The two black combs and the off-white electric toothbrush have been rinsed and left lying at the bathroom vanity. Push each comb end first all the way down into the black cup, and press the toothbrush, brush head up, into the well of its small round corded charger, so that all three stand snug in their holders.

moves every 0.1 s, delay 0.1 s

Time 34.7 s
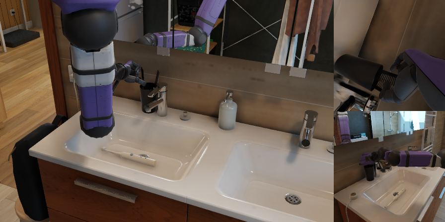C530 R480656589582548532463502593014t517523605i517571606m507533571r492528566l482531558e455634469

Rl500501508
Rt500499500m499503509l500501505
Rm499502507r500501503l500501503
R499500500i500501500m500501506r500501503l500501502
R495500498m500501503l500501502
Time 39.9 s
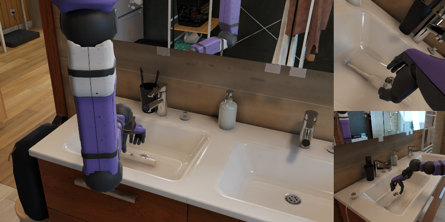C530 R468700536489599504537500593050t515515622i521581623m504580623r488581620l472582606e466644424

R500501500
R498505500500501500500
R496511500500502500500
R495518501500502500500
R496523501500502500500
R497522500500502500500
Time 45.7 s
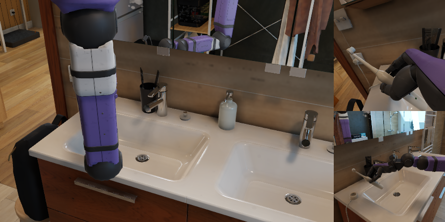C530 R432658570436554555558486580022t516525622i521562623m504561623r487560620l473559608e464644436

R487481526512502516500
R489484526512502516500
R493488526512502516500
R496492526511502517500
R501498526510502517500
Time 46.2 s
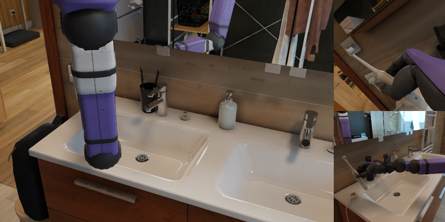C530 R427649583427521565564488576022t515525622i521562623m504561623r487560620l473559608e462643447

R504503525510502517500
R507507522509502515500
R509509518507501513500
R509507513504501510500
R506505508502501507500
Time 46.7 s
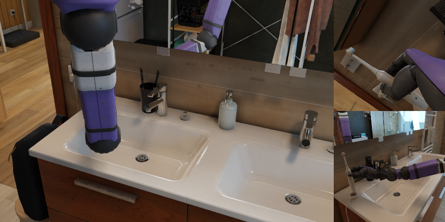C530 R430651594427493568568494573022t515525622i521562623m504561623r487560620l473559608e461639460

R503503503501500503500
hold
R500500500500500500500
hold
Rt499528490i500488497l500499500
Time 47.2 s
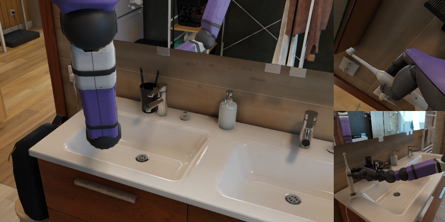C530 R431652595427490568568496573022t515525622i521562623m504561623r487560620l473559608e461638461

hold
hold
hold
R500499501
hold
hold
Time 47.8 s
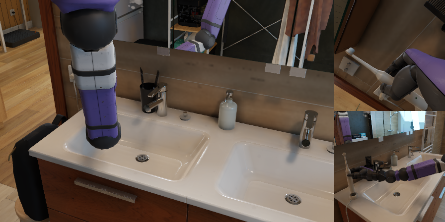C530 R431652595427490568568496573022t515524622i521561623m504561623r487560620l473558608e461638461

hold
R499503499501500500500
R498505497
R498507496501500499500
R498506496
hold
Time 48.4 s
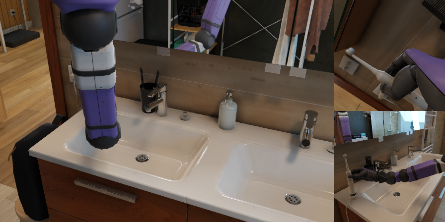C530 R431654594427490568569494573022t515524622i521561623m504561623r487560620l473558608e460638461

R499501499
hold
hold
R500501500
R500503500
R500506500
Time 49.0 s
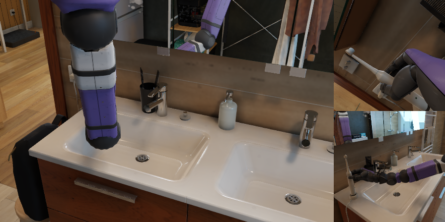C530 R430655593427490568568494573022t515524622i521561623m504561623r487560620l473558608e460638461

R500507500
R500508500
R500508500
R500507500
R500505500
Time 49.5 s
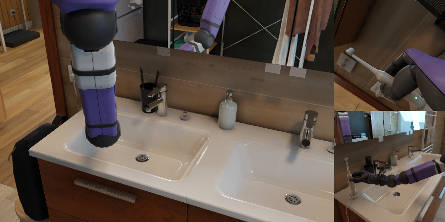C530 R430659593427490568568494573022t515524622i521561623m504561623r487560620l473558608e460638463

R500503501
R500502500
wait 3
R500501499
hold
R500500500t500522493i499491498m500493497r501495498
R500500500t500508498i500497499m500498499r500498499
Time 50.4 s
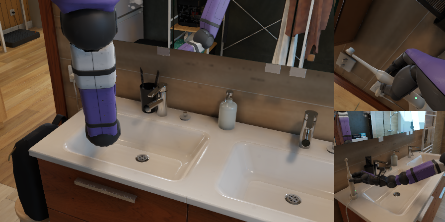C530 R430659593427490568568494573022t515524622i522561623m504561623r487560620l473558608e460638463

Rt500499500i500501500m500501500r500501500l500501500
Rt500498500i500502500m500502500r500502500l501501500
Rt500497500i500504501m500504500r500504500l500503500
Rt500497499i500505500m500505500r500505500l500505500
Rt499491499i500513500m500512500r500516500l499515500
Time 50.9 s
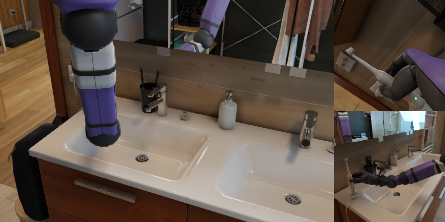C530 R430659593427490568568494573028t516521622i521565623m504564623r487563620l473560608e460638463

Rt499490500i500517500m500516500l499522498
Rt499494500i500513500m500514500l499518498
Ri500508499r500508499
Ri500502499l500504499
R502500497r500504500
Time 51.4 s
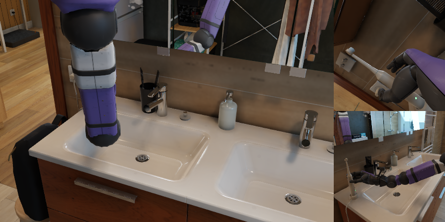C530 R430659593427490568568494573054t515513622i521582623m504582623r487580619l472582606e460638463

R506500493
R512501486
R518500481
R525498475
R530494471
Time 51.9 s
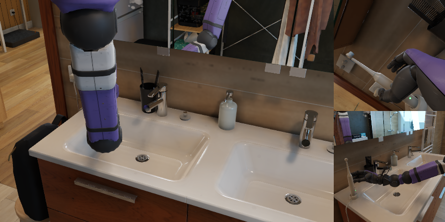C530 R436659587427490568568494573054t515513622i521582623m504582623r487583620l473584606e463641453

R532490469
R531487470
R524488477
R516491485
R507495493
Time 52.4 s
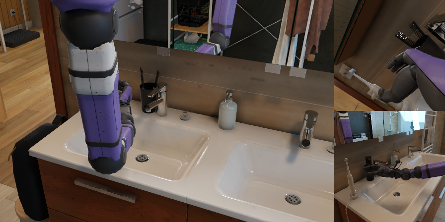C530 R450654573427491568568494573054t515513622i521582623m504582623r487583620l473584606e466644438

R503498498
hold
hold
R500500500
hold
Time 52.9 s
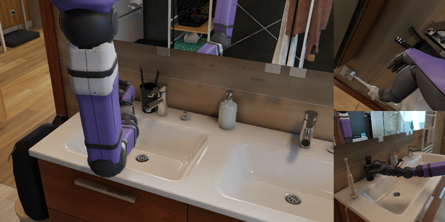C530 R452653572427490568568494573054t515513622i521582623m504582623r487583620l473584606e466644438

hold
hold
hold
hold
hold
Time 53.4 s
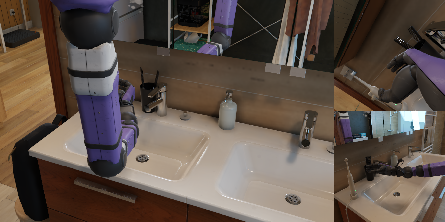C530 R452653572427490568568494573054t515513622i521582623m504582623r487583620l473584606e466644438

done
